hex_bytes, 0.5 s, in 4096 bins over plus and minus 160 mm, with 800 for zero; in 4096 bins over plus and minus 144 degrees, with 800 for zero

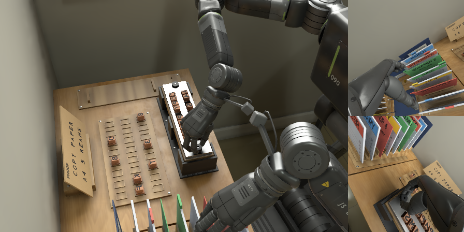R 76 916 691, 1 100 0, -74 1 -67, 16, tips 15 31 124, 23 61 125, 6 62 125, -10 43 56, -22 42 51. L 105 691 342, 0 100 0, 93 -1 37, 96, tips 15 12 123, 21 -106 124, 4 -106 125, -13 -107 122, -28 -104 102. Base. Camera 1015, 0 75 66, 100 -1 0

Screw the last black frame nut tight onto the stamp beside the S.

80980781D8037F9A3AFDF800800800800800800800800800800800800800800800800801800800800800000800800800800800800800800800800800800800800800800800800
